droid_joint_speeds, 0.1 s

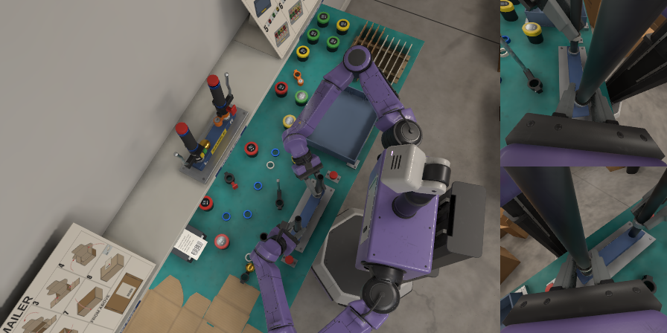R joints 106 57 58 124 121 73 -114, 294 -91 115, -54 55 -64, 71 70 1, 29. L joints 86 59 78 121 112 67 -96, 336 63 107, -39 -66 -64, -86 50 0, 31. Torso joints 717. Base. Camera 290 348 1556, 17 -31 -94, -97 -24 -10

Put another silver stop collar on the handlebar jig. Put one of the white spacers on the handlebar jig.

[-0.16, -0.06, -0.07, -0.07, -0.04, -0.14, -0.06, 0.80, -0.13, -0.05, -0.09, -0.10, -0.03, -0.11, -0.11, 0.77, 0.000, 0.000, 0.000, 0.00]
